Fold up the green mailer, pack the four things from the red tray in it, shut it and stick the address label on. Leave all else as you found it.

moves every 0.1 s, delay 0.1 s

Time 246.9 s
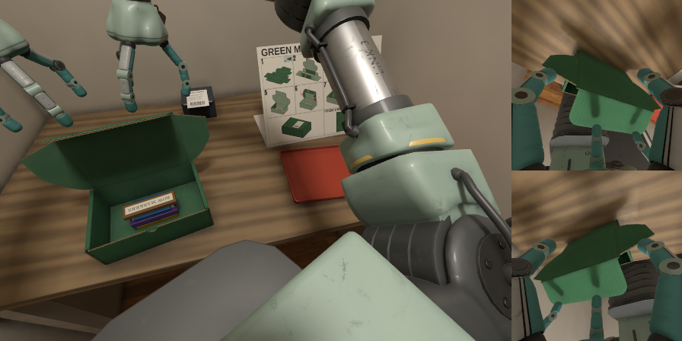C549 R447560356488598483582500443125t500429647i562535647m439535647e522516348 L408560340521598497515500599125t500571647i561465647m439465647e406520273 E464549

R501526497500498500500 L503527496500502500500
R501525494502495498500t500501500i499500500m501500500 L505525494500505502500t500499500i500500499m500500499
R501524492503495498500m501500500 L506524492501504504500t500499500
R503522492504499497500t500504500i497498500m503498500 L504523491501501505500t500496500i498501500m504502500e484517494
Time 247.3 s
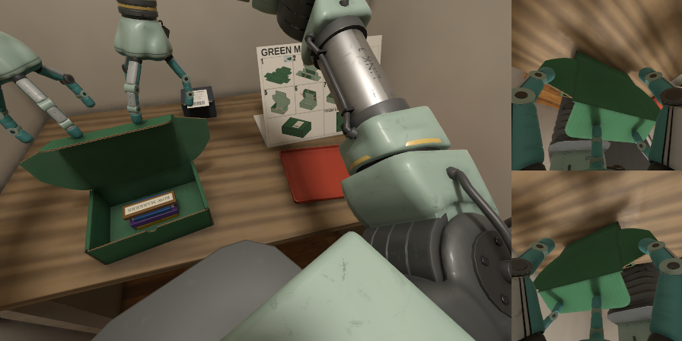C549 R448567356488598483583500444129t500428647i562536647m437536647e523521350 L409568339521598496517500599130t500572647i563464647m436463647e402524272 E464549

R505520494504504497500t500507501i492495502m509495502 L501521492501495505500t500496500i496502501m506503501
R506517495505510496500t500515502i481489503m520488503 L499518492501490506500t500488501i485508502m516509503
R508512496505514496500t500525501i469482500m534481501 L497512492501486507500t500478501i472516501m529516502
R509508496505518497500t500519500i475485499m529485500 L497507490501483506500t500482501i477513501m525514502
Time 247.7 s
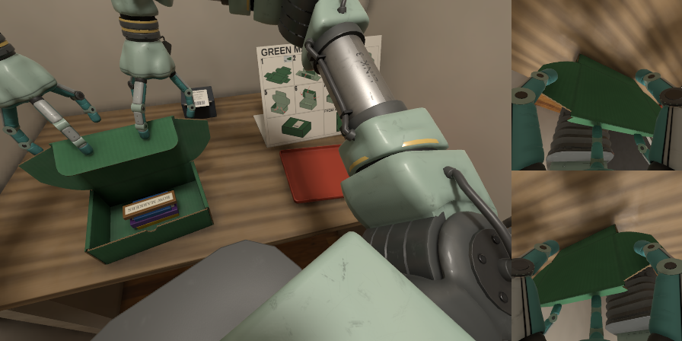C549 R449574354491599487581500442113t500436648i554531648m442532647e524523352 L409575337516599497514500599118t500566647i557467648m440466647e396528269 E464549

R510504495504519498500t500509499i488493497m517491498 L497502489501481504500t500492500i489507499m514507500
R510501494502519499500t500487499i519513498m486508498 L499500488500481502500t500497498i497501498m505503498
R508499493501517500500i526518497m481510497 L500500489500483500500t500501499i502496499m499499499
R507499493500515500500t500494499i522516497m485507497 L501499490500486500500t500505499i508493499m494498498
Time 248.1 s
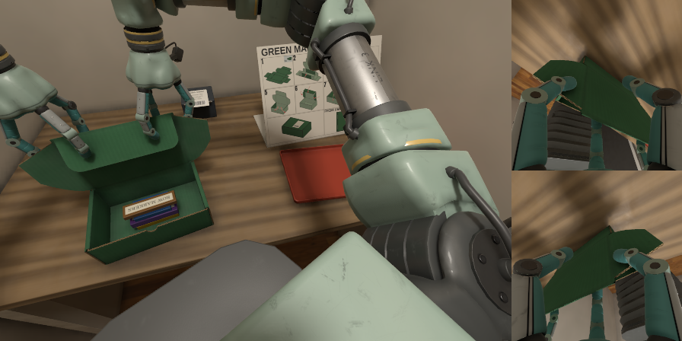C549 R452577353492599493568500427075t500451648i536518647m460525648e527523352 L408577334510599501494500600076t500549648i538481648m460476648e391530265 E464549

R505499492499513500500t500499499i513512496m495502498 L501499491500487499500t500509500i512490500m491498499
R504499491499511500500t500503499i499503499m504498500 L503499491500488499500t500502499i507492499m497502499
R504498492499510501500t500505500i492497502m507495502 L503499492500489499500t500501500i506492500m497503500
R503498493500509501500t500507500i486494502m510492501 L504499492501490499500t500497500i501495500m498504500
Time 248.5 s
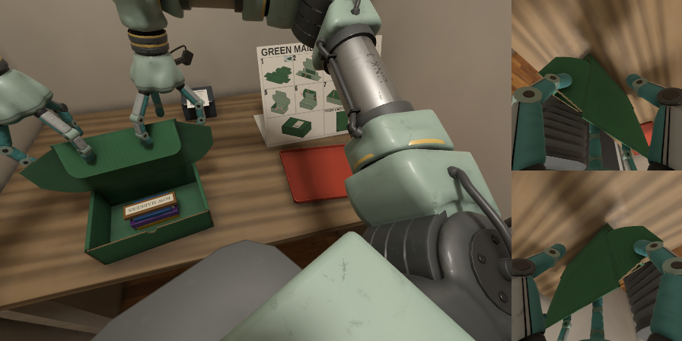C549 R454577351491599494556500417108t500443647i558531645m446533645e529524353 L409577331511599502478500598093t500555647i545478647m453468646e388531262 E464549

R502498493500509501500m509492501 L504498493501491499500t500497500i493500500m502507500
R502499493499509501500e502500500 L504499493501491498500t500494500i488502499m506509500
R501499493499509502500 L504499494500492498500
R501499493499508503500t500501500i492501500m505494500 L505499495501493497500t500495500i489501499m508508500
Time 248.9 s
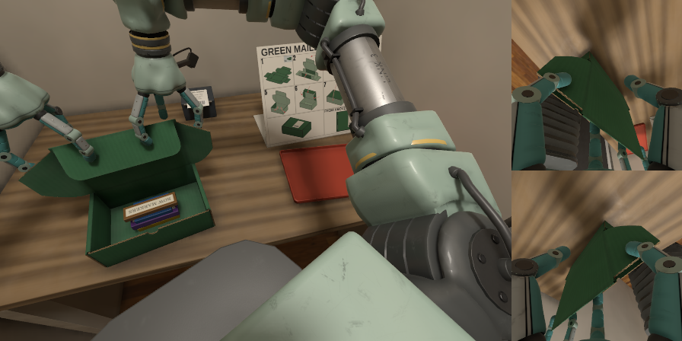C549 R454576349489599494547500412093t500450647i550524646m452530647e531524353 L409577329512599504469500595088t500551647i545479647m454470646e386532259 E464549

R500499493499507503500t500505500i489499500m508493500 L505498496501493497500t500495499i489501499m508508499
R500498493498506503500t500506500i489499500 L505498496501494497500t500495499i488501499m508508499
R500498493498505503500t500506500i489499500m507494500 L505498496501494497500t500495499i488501499m507507499
R500498493498505504500t500505499i488499499m507494499 L506498496502495496500t500494500i487502496m508507500
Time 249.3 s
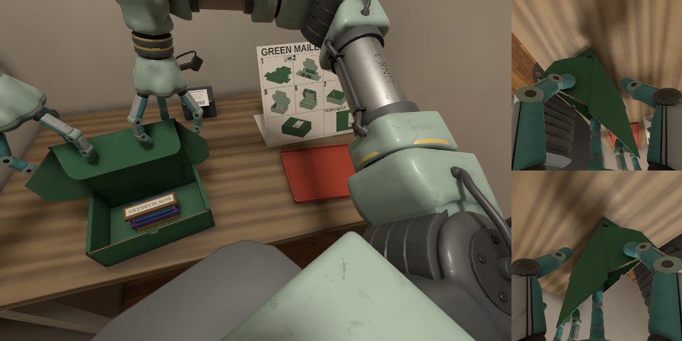C549 R454576347486599494540500408083t500454647i548522646m457526647e533524354 L410577328514599506462500592076t500545646i541482646m459474646e384533258 E464549

R499499493498504506500t500506499i486498499m509494499 L506498496503496494500i488501495
R499499493497503509500t500507499i486497499m509494499 L506498496504497491500t500496500i488501494m507506499
R499498493496502511500t500508497i485496498m510494498 L506499496505498489500t500497499i490500495m507506499
R499499494495501512500t500507496i486496498m509494498 L506498496505499489500t500497499i490500496m507505498
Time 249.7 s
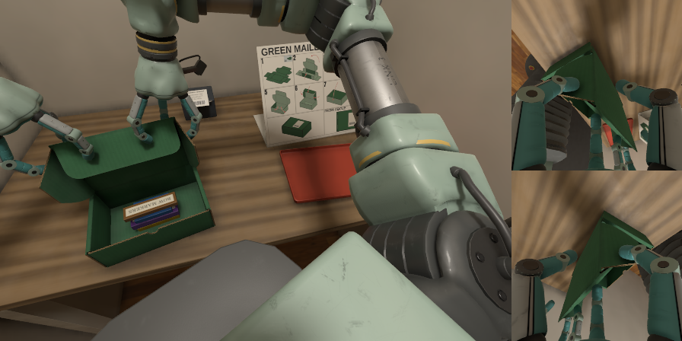C549 R454576345480598492536500407067t500461646i540519646m464522646e536526355 L412576327520597510458500591063t500539646i535485643m464478646e382536255 E464549

R499498496497501509500t500505496i487497498m508494498 L505499497504499492500t500497499i490500497m506505499
R499499497t500504497i488498498m507495499
Rt500503498i489498498 L503499499501500498500t500498498i492500497m504504499
Rt500490502i502506497m491504498
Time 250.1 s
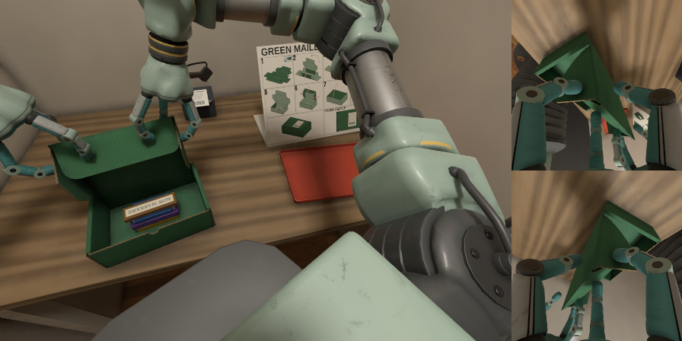C549 R454576344469595489535500406051t500469641i534514645m472517645e541531356 L414576326530594514456500590053t500535645i531487640m471482645e379541252 E464549

Ri503507496m489505497 Lt500499499
Ri503508496m489505497 Lt500507500i505493504m493497498
Rt500497500i500506498m497502499 Li507492504m492497497
Ri497505499m501500501 Li507491504m491497497
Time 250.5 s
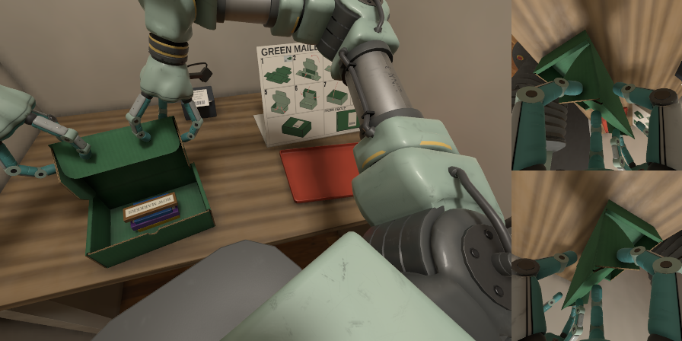C549 R454576344469594489535500406067t500460643i538519642m464521642e541531356 L414576326530594514457500590054t500535643i531486640m471481644e379541252 E464549

Ri496504500m502499501 L501499500i503493502
Ri495503500 Lt500500499i500494501m496500499
Ri495501500 Lm500501501
R500499496500497502500t500499501i495501501m502497501 L502499497501503499500t500501501i498497502m501501503
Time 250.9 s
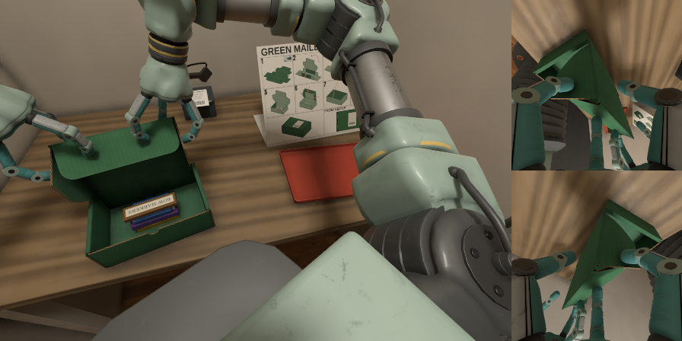C549 R453576344469594489535500406070t500459643i539523641m463522643e541531356 L414576326530594514457500590071t500541643i539478644m462478641e379541253 E464549

R501499492499490505500i495500502 L505499493503510497500i497498501m502501503
R502499488499484508500t500499502i495500503m501497502 L508499490505516495500t500502502i497498502m501500503
R503500486499481509500m500498502 L509499488506520494500i497500502m501500503
R504501482501482510500t500499502i496499503m499500503 L511500485507519494500t500502502i497500502m500500503
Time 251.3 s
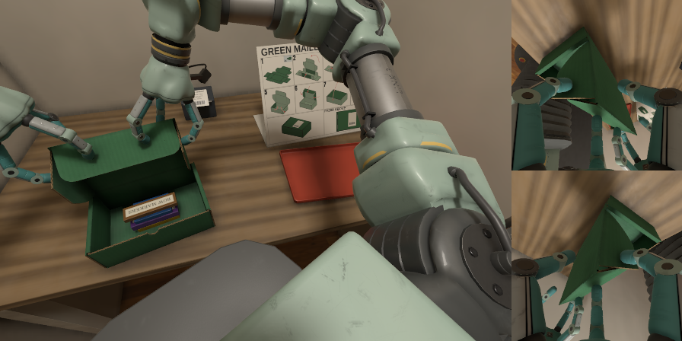C549 R454576342466593485544501410069t500458644i537524644m464520644e543533357 L415576325534593514465499594072t500542644i540475645m462479644e378542252 E464549

R506505477503484509500i496498502m499501502 L512503480508517496500m500500502
R509509473506487508500t500498502i498498503m498502503 L513508475510514499500i497501501m499499501
R510513470508488507500 L515512471511512502500t500501501i497502501
R511516469510489506500t500498501i499498502m498502502 L515516470511510504500t500501501m499499500
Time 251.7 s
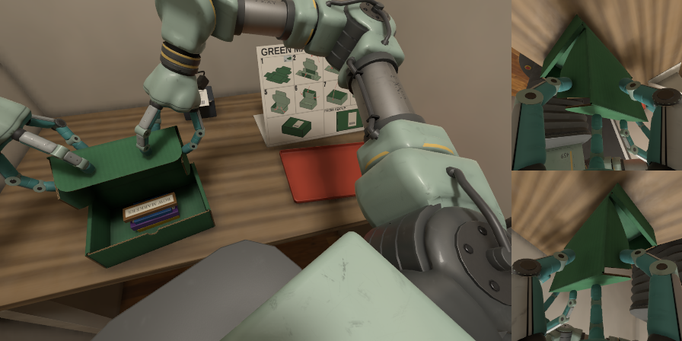C549 R455577335460589480560509420071t500457646i537524647m462521647e547537358 L419577319541590514485491598075t500544646i541475647m462478647e375546247 E464549

R511519470511489505500t500499500m499501500 L515518472511509505500
R510522473511490503500i498499500 L514521474510509507500i496501500
R508524475511490501500i498499499 L514524476509509508500i496502499
R506521480509492500500m501500499 L511521481507507507500
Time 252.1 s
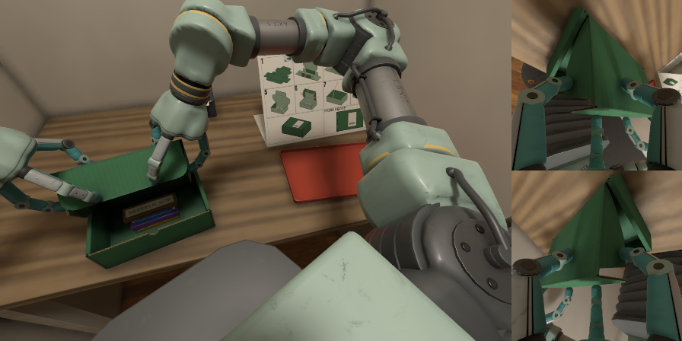C549 R459583326457589486568522430075t500454647i539523649m460523648e550539358 L423583311538590521497478598077t500546647i541476648m461477647e370552239 E464549

R503513487506495500500t500502500i498498499
Ri497498499 L504505495502502502500i496503499
Ri496497498m501500499
Ri497497498m502499499 Lt500498499i496504498
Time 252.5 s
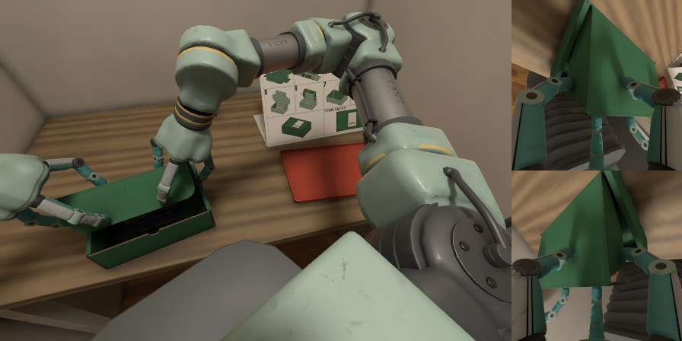C549 R460589322457590490573528437076t500454647i540524648m461523647e548540359 L426589306534591525505472596077t500546647i540476647m461477647e369555235 E464549

Rt500505499i494496498m506496498
Rt500507499i492495499m508495499 Li496504498
L501499500498500500500t500503500i500501499m496498499
Rt500507499i492495499m505496499 L499498501494500501500i501501500
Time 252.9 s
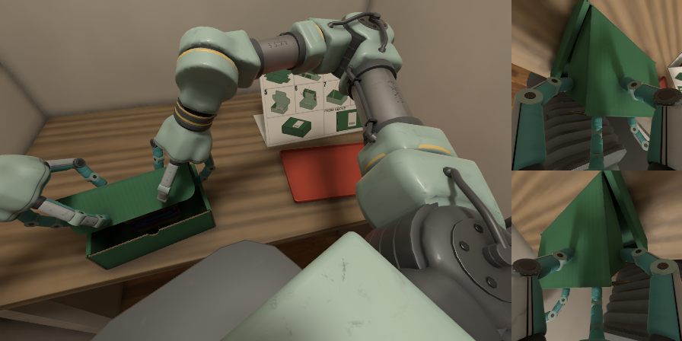C549 R460589322457590490573528437072t500455646i539523646m464521646e548540358 L426589306533591525505471596076t500546646i539477646m461477647e369555235 E464549

R501499499t500505499i495496499m502498499 L498497503489500503500t500503500i501501500
Rt500504500i498497500m500500499 L497496504485500504500t500505500i504499500m496498500
Rt500503500i500498500m498500500 L497496504484500505500i504499500
Rt500502500i501498500m498501500 L497496504483499505500t500505500i506497500m495497500
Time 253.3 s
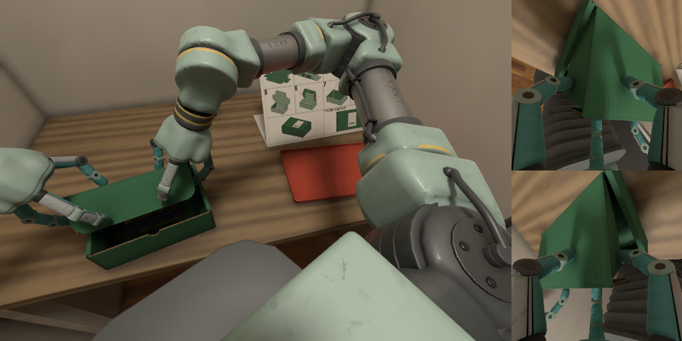C549 R460589322457590490573528437067t500456646i536522646m466520645e548540359 L425589307531594516506481598083t500550646i542476646m457475646e371551240 E464549

R502498499t500502500i501498500 L497497503483499505500m497498500
R507493502 L497496504483499504500t500505500i505496500m495497500
R513484507500501499500t500502500i500499500 L496497504484499504500t500503500m497499500
R511470516500502497500t500502500 L497496504484499504500t500505500i505496500m495497500
